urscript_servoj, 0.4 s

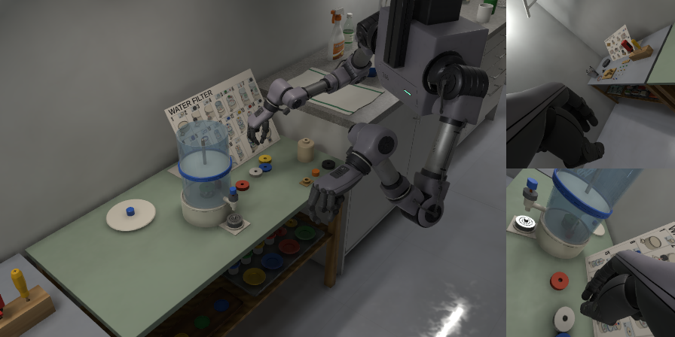R joints -23 42 117 25 -56 23, 383 -427 175, -5 -2 -100, 100 -2 -5, 2, tips 15 40 125, 21 57 125, 5 57 125, -11 40 66, -27 38 60. L joints 17 15 133 0 -98 0, 495 360 437, 25 26 -93, -97 -1 -26, 24, tips 15 -27 124, 22 -67 126, 5 -66 125, -11 -40 66, -27 -38 59. Torso joints 561. Base. Camera 945 1213 1245, -25 -78 -57, -95 33 -3
servoj([-0.3928, 0.7297, 2.0361, 0.4293, -0.9845, 0.3971]) # right
rq_move(250) # right
set_thumb([0.015, 0.040, 0.125]) # right
set_index([0.021, 0.057, 0.125]) # right
set_middle([0.005, 0.057, 0.125]) # right
set_ring([-0.011, 0.040, 0.066]) # right
set_little([-0.027, 0.038, 0.060]) # right
servoj([0.2956, 0.2607, 2.3212, -0.0006, -1.7075, -0.0011]) # left
rq_move(190) # left
set_thumb([0.015, -0.027, 0.124]) # left
set_index([0.022, -0.067, 0.126]) # left
set_middle([0.005, -0.066, 0.125]) # left
set_ring([-0.011, -0.040, 0.066]) # left
set_little([-0.027, -0.038, 0.059]) # left
set_torso([0.561])
set_base([0.000, 0.000, 0.0000])

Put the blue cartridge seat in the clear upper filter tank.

servoj([-0.4076, 0.6522, 1.9600, 0.2914, -0.9480, 0.5764]) # right
rq_move(203) # right
set_thumb([0.015, 0.028, 0.125]) # right
set_index([0.022, 0.065, 0.125]) # right
set_middle([0.005, 0.065, 0.125]) # right
set_ring([-0.012, 0.040, 0.067]) # right
set_little([-0.027, 0.038, 0.059]) # right
servoj([0.2954, 0.2616, 2.3218, 0.0000, -1.7081, -0.0007]) # left
set_ring([-0.011, -0.041, 0.066]) # left
set_base([0.000, 0.000, -0.0002])
